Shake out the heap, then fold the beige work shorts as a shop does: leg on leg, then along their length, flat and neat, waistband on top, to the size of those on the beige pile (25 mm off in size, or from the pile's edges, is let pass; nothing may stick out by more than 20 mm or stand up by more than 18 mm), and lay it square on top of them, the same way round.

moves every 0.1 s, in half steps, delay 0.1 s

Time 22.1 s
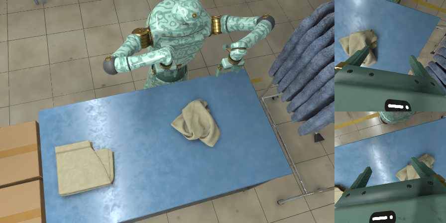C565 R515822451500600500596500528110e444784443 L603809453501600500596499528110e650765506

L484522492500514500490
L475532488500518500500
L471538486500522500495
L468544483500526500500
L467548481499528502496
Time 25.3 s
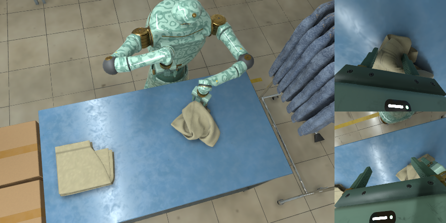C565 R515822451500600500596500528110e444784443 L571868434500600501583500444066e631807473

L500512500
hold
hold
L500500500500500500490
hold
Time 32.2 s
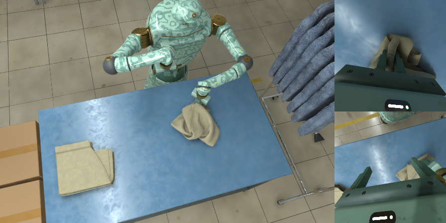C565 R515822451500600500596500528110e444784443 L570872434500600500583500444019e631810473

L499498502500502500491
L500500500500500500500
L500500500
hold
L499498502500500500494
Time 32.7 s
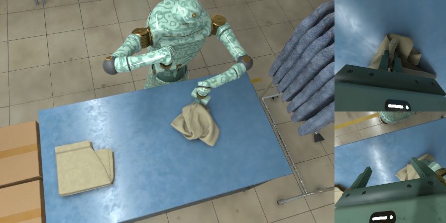C565 R515822451500600500596500528110e444784443 L570872434500600500583500444011e631810473

L499500502500500500494
hold
hold
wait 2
L500484500
L500470500
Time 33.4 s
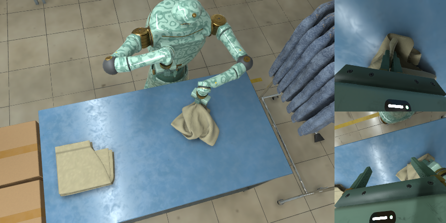C565 R515822451500600500596500528110e444784443 L570872434500600500583500444006e631810473

L500456500
L500448500
L500438500
L500434500
L500434500
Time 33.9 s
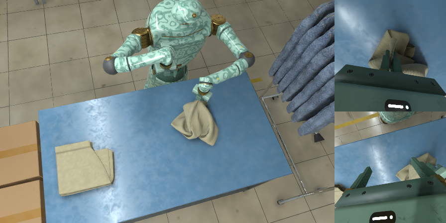C565 R515822451500600500596500528110e444784443 L570859434500600500583500444006e631802473

L500434500
L500438500
L500442500
L500452500
L500462500
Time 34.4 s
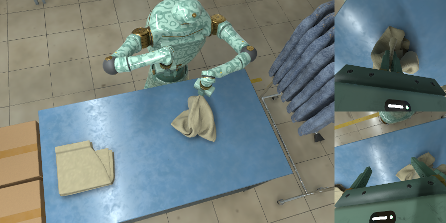C565 R515822451500600500596500528110e444784443 L571843433500600500583500444006e630791474

L500478500
hold
hold
hold
hold
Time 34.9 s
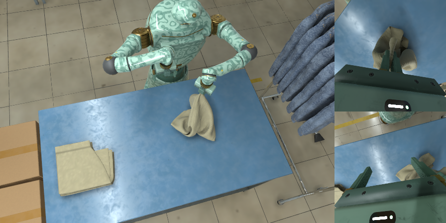C565 R515822451500600500596500528110e444784443 L571839433500600500583500444006e630787475

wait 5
L501480496500496500500
L503464493500492500500
L503450488500488500500
L503442486500484500500
L505430483500482500500
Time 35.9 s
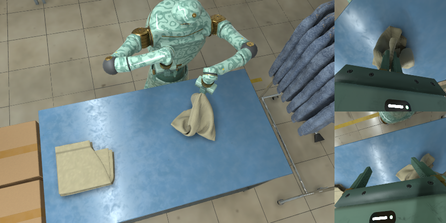C565 R515822451500600500596500528110e444784443 L571833431500600500586500449006e628783475

L505424481500480500500
L505420481498478499500
L506418479498478499500
L506416479500478500500
L505418481500478500500e465500486
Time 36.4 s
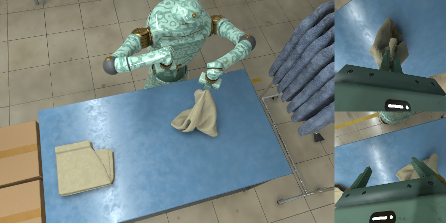C565 R515822451500600500596500528110e444784443 L573813426500600500594500465006e621771478

L507440483498484499500e476544467
L507476488497492501500e493548474
L504496495
hold
hold
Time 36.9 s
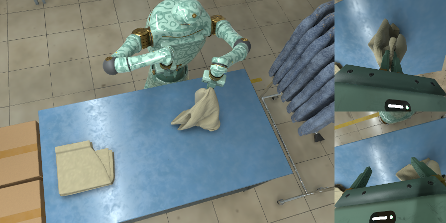C565 R515822451500600501596500528110e444784443 L574802422499600499597500476006e616775474

hold
hold
hold
R499494502e499492504 L499492504e498484506
R499484504e497482507 L499482504e495468513
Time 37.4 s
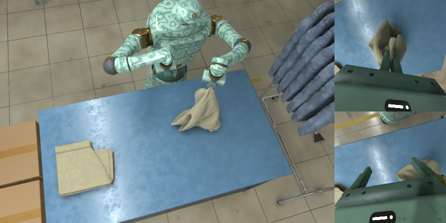C565 R515822451500600500596500528110e444784443 L574802422500600499597500476006e616775474

R499472504e497470512 L499470504e491456518
R500464504498500499500e497462514 L498460506498500499500e488452519
R500458504e498454516 L499452504e484446519
R499450504e497448518 L499448504e480444518
R499446502e496444520 L499444502e480450514
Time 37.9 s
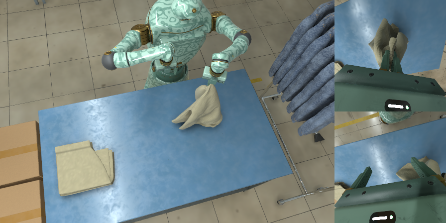C565 R515814452501600500596499528110e444776446 L574793423500600499597500476006e613764478

R499448502e497446518 L499448502e480454514
R499454502e498452516 L499454502e482456512
R500458500e499454514 L500456500e483458511
R500456500e499452514 L500454500e482454512
R499456502e499450514 L499454502e482452512
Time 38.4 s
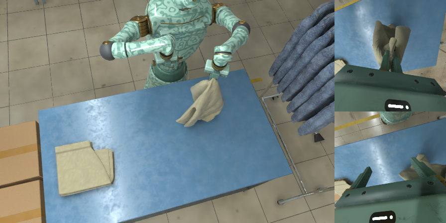C565 R515801452501600500596499528110e443762451 L573780423500600499597500476006e608752482

R499454502e499450514 L499454502e482454512
R499450502e499448514 L500450500e479456509
R500450500e500448515 L500448500e477456508
R499456502e499452513 L499454502e479458509
R499458502e499454513 L501456503e482460508
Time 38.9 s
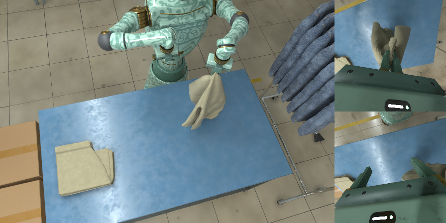C565 R515789452501600500596499528110e443748455 L573768423500600499597500476006e602739484

R500460500e500456511 L500458500e480462507
R500458500e500454511 L500456500e478462506
R499460502e501456509 L500458500e481464505
R501456503e501454509 L499456502e476464506
R501462503e502460507 L500462500e481468505
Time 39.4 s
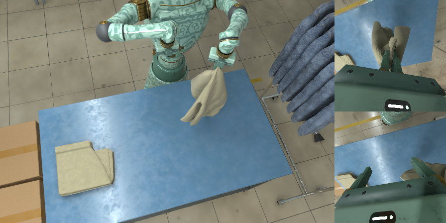C565 R515778452501600500596499528110e443736458 L574757423500600499597500476006e597730486

R500462500e502460507 L500462500e479468505
R500462500e501458509 L500462500e477468504
R499464502e502460507 L499462502e474470505
R499468502e500466506 L499466502e473474502
R500468500e500466504 L502466501e469474503
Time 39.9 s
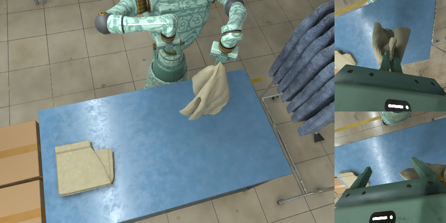C565 R515768452501600500596500528110e443726460 L574748423500600499597500476006e591721487

R500470500e500466504 L500470500e463472502
R499470502e500468504 L500470500e462474504
R499474502502500501500e501468503 L500472500e477474504
R499480502e500470500 L499480502e491474501
R500490500e499482502 L502490501500500500500e496484500
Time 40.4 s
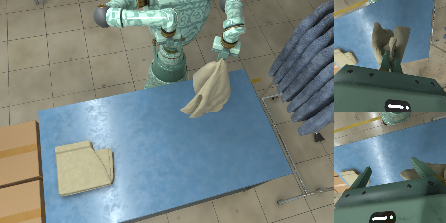C565 R515760451500600500596499528110e443717461 L574740422500600499597500476006e583715488

hold
hold
hold
hold
hold
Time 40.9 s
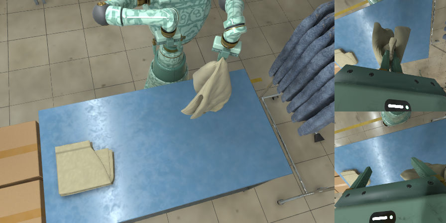C565 R515759451500600501596500528110e443715461 L574739422500600499597500476006e582713488

hold
hold
hold
hold
hold
